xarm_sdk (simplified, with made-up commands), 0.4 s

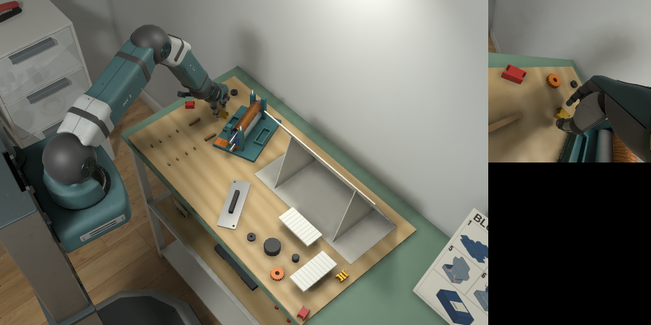R 616 305 41, 4 -6 -100, 84 55 0, 19, tips 15 23 124, 15 71 125, 6 43 74. Base. Camera -35 -896 1467, 32 53 -78, 84 -55 -2
arm.set_servo_cartesian([616.1, 305.1, 40.9, 179.9, 4.1, 123.1])
arm.set_gripper_position(167)
arm.move_thumb(15.4, 23.1, 124.3)
arm.move_index(15.3, 71.0, 125.3)
arm.move_middle(5.9, 43.0, 74.0)
base.move(0.0, 0.0, 0.0)

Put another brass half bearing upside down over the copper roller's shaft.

arm.set_servo_cartesian([617.3, 304.4, 28.7, 179.9, 4.2, 123.1])
arm.set_gripper_position(166)
arm.move_thumb(15.3, 23.3, 124.3)
arm.move_index(15.2, 70.4, 125.3)
arm.move_middle(5.7, 43.4, 73.8)
